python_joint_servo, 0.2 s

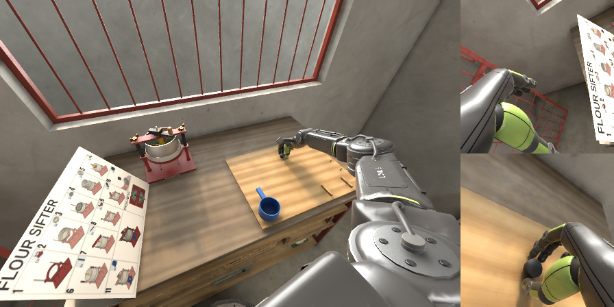R joints 65 62 -93 46 95 -27 8, 540 -612 27, 0 1 -100, 93 -38 0, 32, tips 15 23 124, 24 70 125, 6 71 125, -10 40 66, -21 39 60. L joints 83 77 -38 125 83 -106 51, 375 343 416, 1 0 -100, -98 -17 -1, 96, tips 15 12 123, 21 -106 124, 4 -106 125, -13 -107 122, -28 -104 102. Torso joints 464. Base. Head -29 42. Camera 96 -42 640, 65 -36 -67, -49 -87 0
right.servo_j([1.130, 1.084, -1.623, 0.808, 1.663, -0.468, 0.135])
right.gripper.move(0.032)
right.move_thumb(0.015, 0.023, 0.124)
right.move_index(0.024, 0.070, 0.125)
right.move_middle(0.006, 0.071, 0.125)
right.move_ring(-0.010, 0.040, 0.066)
right.move_little(-0.021, 0.039, 0.060)
left.servo_j([1.456, 1.340, -0.670, 2.185, 1.446, -1.854, 0.888])
left.gripper.move(0.096)
left.move_thumb(0.015, 0.012, 0.123)
left.move_index(0.021, -0.106, 0.124)
left.move_middle(0.004, -0.106, 0.125)
left.move_ring(-0.013, -0.107, 0.122)
left.move_little(-0.028, -0.104, 0.102)
torso.move(0.464)
base.move(0.000, 0.000, 0.000)
head.move(-0.508, 0.732)

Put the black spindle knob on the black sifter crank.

right.gripper.move(0.025)
right.move_thumb(0.015, 0.027, 0.124)
right.move_index(0.024, 0.065, 0.125)
right.move_middle(0.006, 0.067, 0.125)
head.move(-0.509, 0.732)
